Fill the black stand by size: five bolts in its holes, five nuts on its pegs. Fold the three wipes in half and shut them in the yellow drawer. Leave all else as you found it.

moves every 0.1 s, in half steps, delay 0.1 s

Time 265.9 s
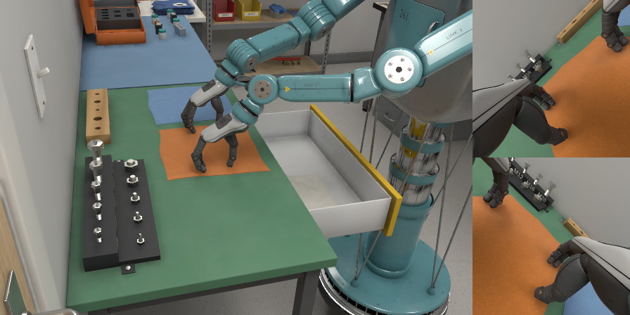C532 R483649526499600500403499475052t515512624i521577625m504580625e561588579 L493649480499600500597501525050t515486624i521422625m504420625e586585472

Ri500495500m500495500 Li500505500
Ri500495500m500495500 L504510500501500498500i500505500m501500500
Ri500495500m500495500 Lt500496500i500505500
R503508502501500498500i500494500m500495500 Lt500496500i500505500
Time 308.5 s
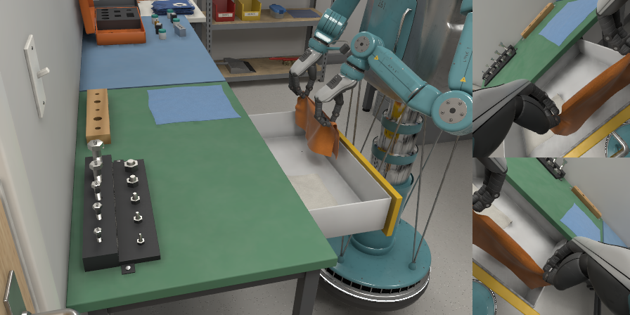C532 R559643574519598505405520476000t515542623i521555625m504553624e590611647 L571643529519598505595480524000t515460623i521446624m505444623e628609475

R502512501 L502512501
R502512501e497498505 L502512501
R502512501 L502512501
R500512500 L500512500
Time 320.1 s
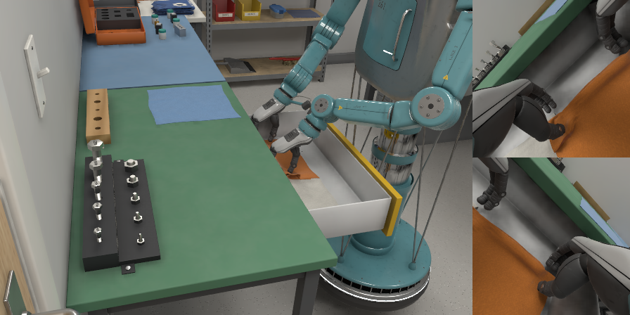C532 R529680566500600500403500475037t515521624i521573626m504572625e585612635 L540680521500600500597500525036t515479624i521428625m504427625e619611484

Lt500501500
hold
R500498500
R500496500 L500496500
R499494502 L502492501
R502490501 L503490499
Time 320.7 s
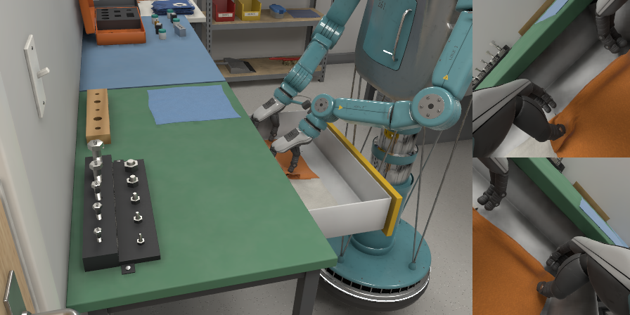C532 R529679566500600500403500475037t515521624i521573626m504573625e585612636 L540679521500600500597500525037t515479624i521427625m504427625e620611484

R502488501 L503490499
R502488501 L503488499
R502488501 L502488501
R502488501 L502488501
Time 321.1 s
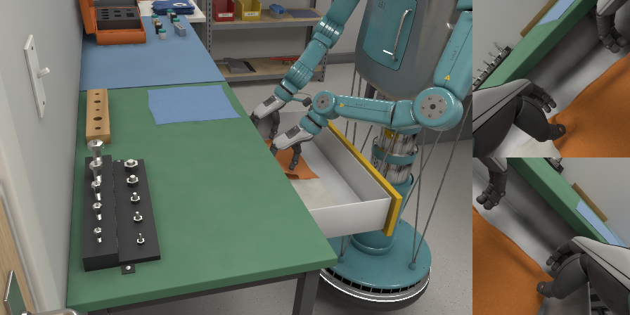C532 R529677566500600500403500475037t515521624i521573626m504573625e585612637 L540677521500600500597500525037t515479624i521427625m504427625e620610483

R502488501 L502488501
R500490500 L502488501
R500492500
R500496500
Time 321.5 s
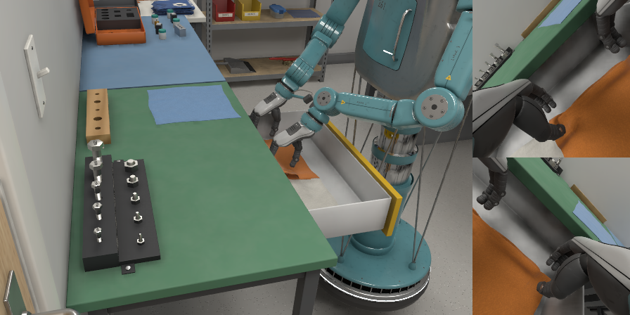C532 R529675566500600500403500475037t515521624i521573626m504573625e585612637 L541675521500600500597500525037t515479624i521427625m504427625e620610482

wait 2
L500498500
R504496500 L503494502
R506492501 L506490501
R508490502 L506490501
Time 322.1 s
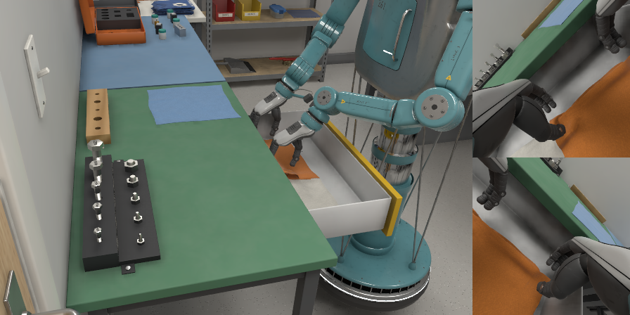C532 R530674566500600500403500475037t515521624i521573626m504573625e585612638 L541674521500600500597500525037t515479624i521427625m504427625e621610481

R506490501 L506492501
R506490501 L506492501
R506490501e495496509 L506490501
R505490503 L506488501
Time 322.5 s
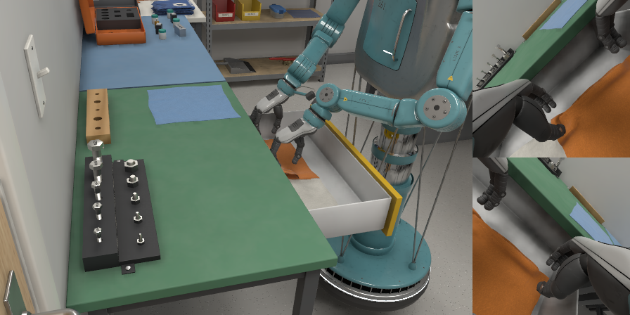C532 R531672567500600500403500475037t515521624i521573626m504573625e585612639 L543672522500600500597500525037t515479624i521427625m504427625e622610481

R503488502 L506490501
R506490501 L506490501
R506490501 L506490501
R506490501 L506490501
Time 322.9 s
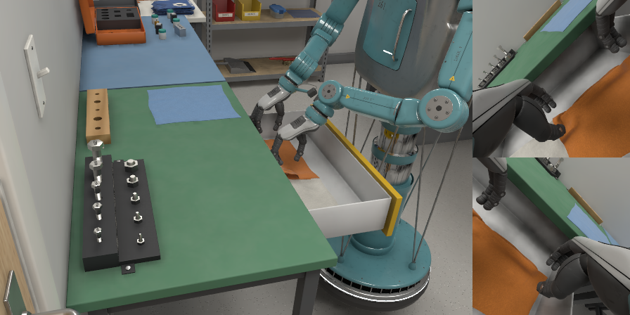C532 R532670567500600500403500475037t515521624i521573626m504573625e585611640 L544670522500600500597500525037t515479624i521427625m504427625e623610480

R506490501 L503488502
R504490500 L503488502e498496492
R502488501 L503488499
R502488501 L503490499
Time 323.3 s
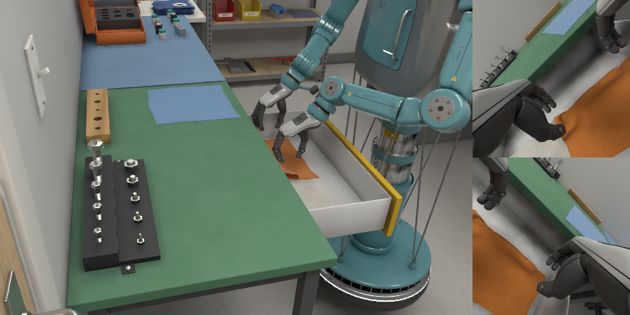C532 R533668567500600500403500475037t515521624i521573626m504573625e585611641 L545667522500600500597500525037t515479624i521427625m504427625e623609479

R503488502 L503490502
R504488500 L503488502
R502488501 L503488502
R502488501 L502490501
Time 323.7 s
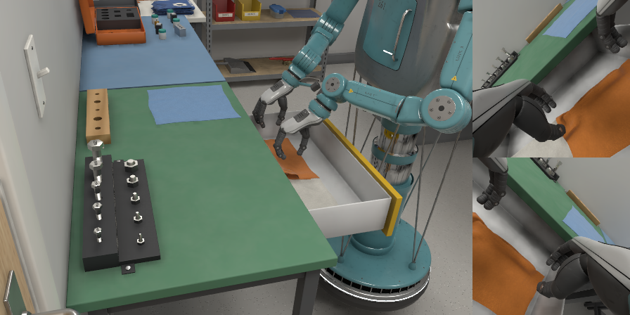C532 R534665567500600500403500475037t515521624i521573626m504573625e585611642 L545665522500600500597500525037t515479624i521427625m504427625e623609478

R502490501 L502490501
R504490500 L502488501
R503488499 L503488499
R502488501 L503488499
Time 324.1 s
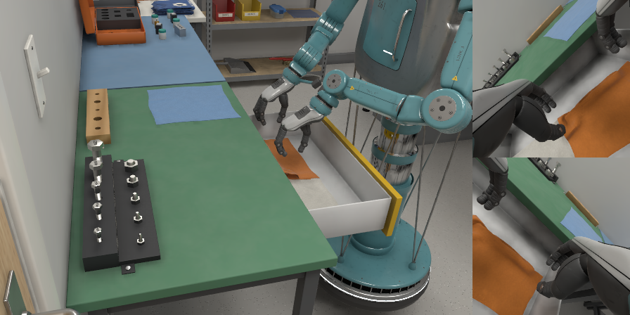C532 R535663568500600500403500475037t515521624i521573626m504573625e585611642 L546663523500600500597500525037t515479624i521427625m504427625e623609477

R502488501 L502488501
R502488501 L502488501
R502488501 L503488499
R502488501 L503488499
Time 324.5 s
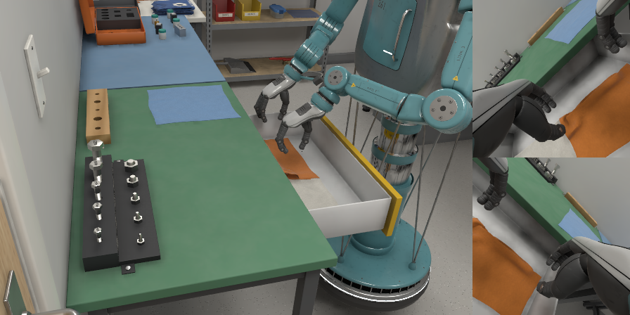C532 R535660568500600500403500475037t515521624i521573626m504573625e585611643 L546660523500600500597500525037t515479624i521427625m504427625e623609477

R502488501 L502488501
R501488498 L502488501
R501488498 L502488501
R501488498 L500490500
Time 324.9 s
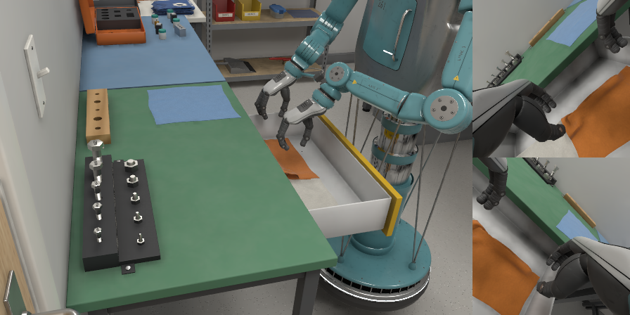C532 R535658568500600500403500475037t515521624i521573626m504573625e585611643 L547658523500600500597500525037t515479624i521427625m504427625e623609477

R502488501 L500490500
R502488501 L502488501
R502490501 L502488501
R502490501 L502488501
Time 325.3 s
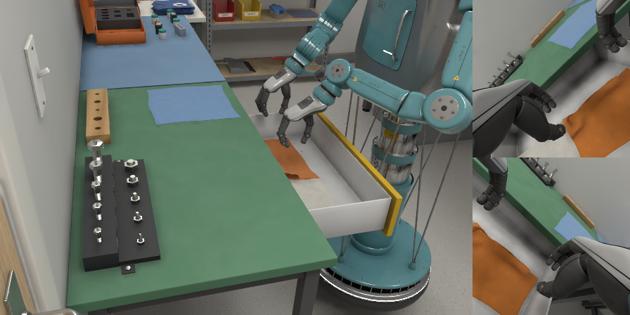C532 R536655568500600500403500475037t515521624i521573626m504573625e585611643 L547655523500600500597500525037t515479624i521427625m504427625e623608476

R502488501 L500488500
R500488500 L500488500
R500488500 L500488500
R500488500 L500488500
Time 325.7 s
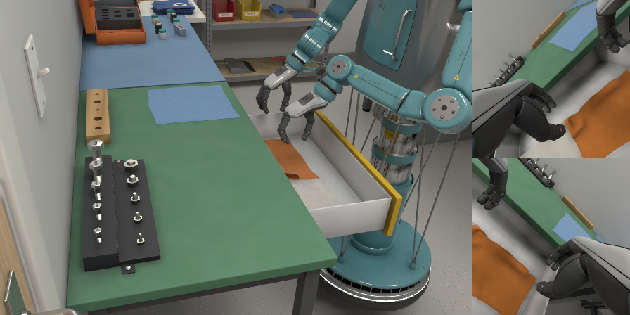C532 R536653568500600500403500475037t515521624i521573626m504573625e584610643 L547653523500600500597500525037t515479624i521427625m504427625e622608476

R500488500 L500488500
R500488500 L500488500
R500490500 L500488500
R500494500
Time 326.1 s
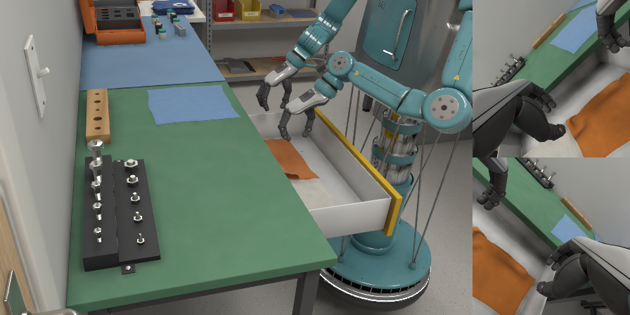C532 R536650568500600500403500475037t515521624i521573626m504573625e584610643 L547650523500600500597500525037t515479624i521427625m504427625e622608476

hold
hold
B500499500
B500491500
B500476500
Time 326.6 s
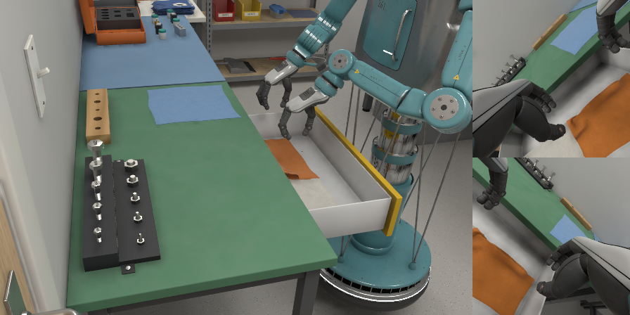C532 R536650569500600501403500475037t515521624i521573626m504573625e583610645 L547650524500600500597500525037t515479624i521427625m504427625e622608477

B500461500
B500450501
B500445501
B500446501
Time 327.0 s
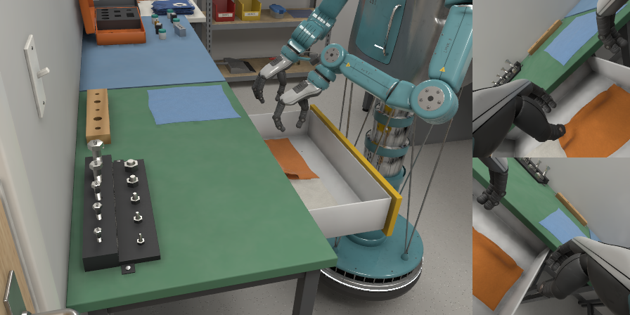C532 R531650585500600500403500475037t515521624i521573626m504573625e578610664 L543650540500600500597500525037t515479624i521427625m504427625e617608496

B499452500
B499462500
B500477500
hold
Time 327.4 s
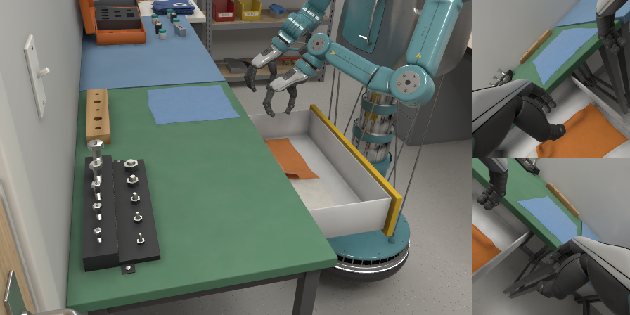C532 R527650605500600500403500475037t515521624i521573626m504573625e574610681 L538650560500600500597500525037t515479624i521427625m504427625e613608513

hold
hold
hold
hold
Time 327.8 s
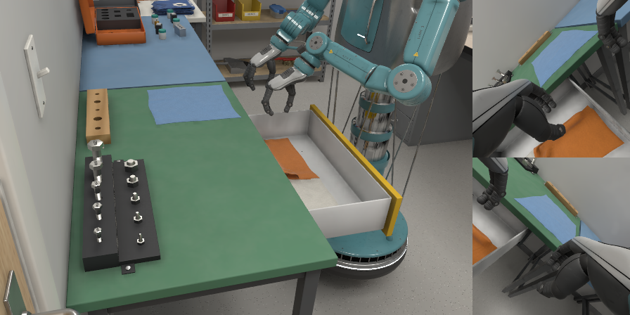C532 R527650604500600500403500475037t515521624i521573626m504573625e574610680 L538650559500600500597500525037t515479624i521427625m504427625e613608512

hold
hold
R494484506i500499500 L494484506
R489466512t500501500 L487466511t500499500
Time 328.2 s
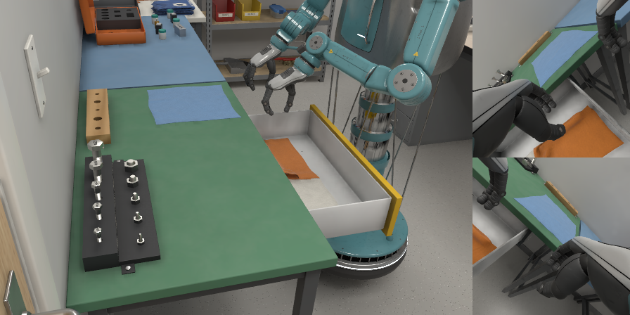C532 R527650605500600500403500475037t515521624i521573626m504573625e574610680 L538650559500600500597500525037t515479624i521427625m504427625e612608513

R481454514 L480452512i500501500
R473450515 L475450511
R466452511 L469452510
R463454505 L463456505
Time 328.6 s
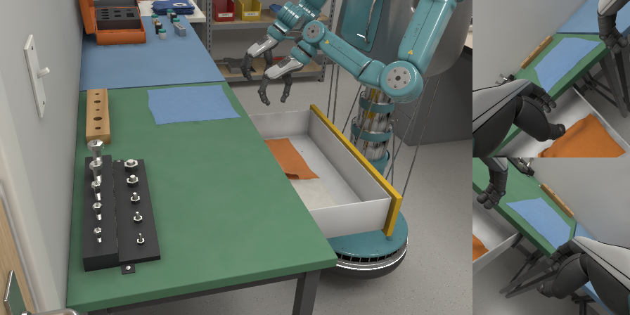C532 R522640608500600500403500475036t515522624i521572626m504573625e569608681 L533640562500600500597500525036t515478624i521428625m504427625e605607516

R457460499 L455460498
R450464495 L449464492
R444470489 L444470489
R443474484 L444476485e461476501
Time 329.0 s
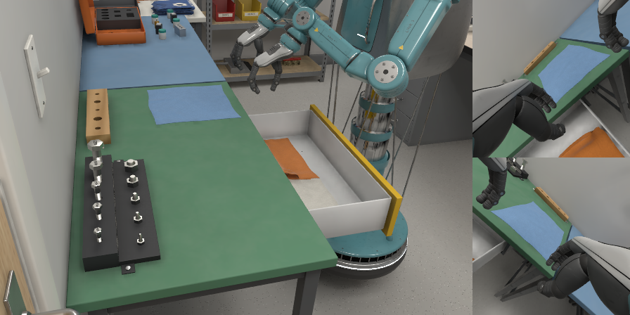C532 R513632607500600500403500475036t516522624i521572626m504573625e562605678 L524632561500600500597500525036t515478624i521428625m504427625e597603518

R447482480 L448482482
R455488482 L455488482
R474494490 L474494490
L490498497
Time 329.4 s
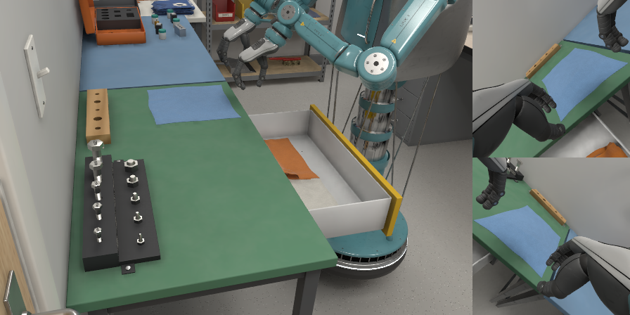C532 R502629604500600500403500475036t516522624i521572626m504573625e557602672 L513629558501600500597500525036t515478624i521428625m504427625e591600518

R500500500
hold
hold
R488502498 L488500498
